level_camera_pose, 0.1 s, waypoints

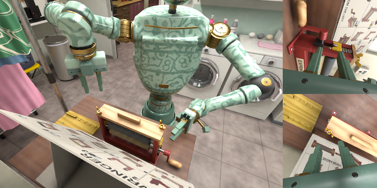R -161 305 397, 0 100 0, 97 0 25, 36. L 139 513 353, -70 5 -71, -2 -100 -5, 33. Base. Camera 619, 1 64 77, 100 -1 0
R460576349500600500597500525036 L535628338430505429498400495033 B500500500

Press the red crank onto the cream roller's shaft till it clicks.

L536624343429504430498400496033
